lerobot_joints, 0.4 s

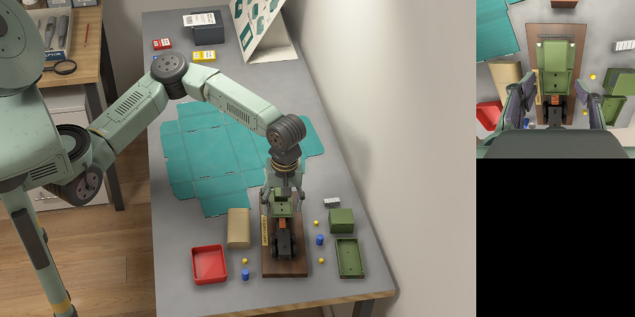R joints -28 104 87 101 75 90 44, 684 -205 71, 0 0 -100, 89 -46 0, 70. Torso joints 600. Base. Camera 145 -1025 1183, 33 64 -69, 88 -47 -2
{"j1.pos": -27.8, "j2.pos": 104.4, "j3.pos": 87.5, "j4.pos": 101.2, "j5.pos": 75.2, "j6.pos": 89.7, "j7.pos": 43.9, "grip.pos": 58, "t1.pos": 600.3, "forward.pos": 0.0, "left.pos": 0.0, "turn_left.pos": 0.0}

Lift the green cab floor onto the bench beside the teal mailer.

{"j1.pos": -27.8, "j2.pos": 104.4, "j3.pos": 87.4, "j4.pos": 101.2, "j5.pos": 75.2, "j6.pos": 89.7, "j7.pos": 43.8, "grip.pos": 42, "t1.pos": 600.3, "forward.pos": -0.1, "left.pos": 0.0, "turn_left.pos": 0.0}
